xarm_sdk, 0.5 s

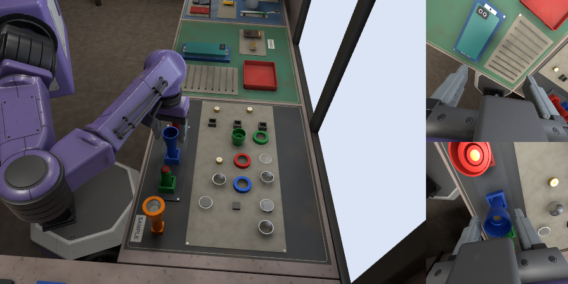R 337 -321 106, 0 0 -100, 87 -50 0, 57. L 581 82 230, 0 0 -100, 0 -100 0, 94. Base. Camera 224 -873 722, 26 60 -75, 94 -35 4
right.set_servo_cartesian([337.0, -321.2, 106.3, 180.0, 0.0, 60.0])
right.set_gripper_position(516)
left.set_servo_cartesian([581.1, 82.2, 230.1, -180.0, 0.0, 0.0])
left.set_gripper_position(850)
base.move(0.0, 0.0, 0.0)

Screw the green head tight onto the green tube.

right.set_servo_cartesian([339.9, -321.1, 126.5, 180.0, 0.0, 61.8])
right.set_gripper_position(524)
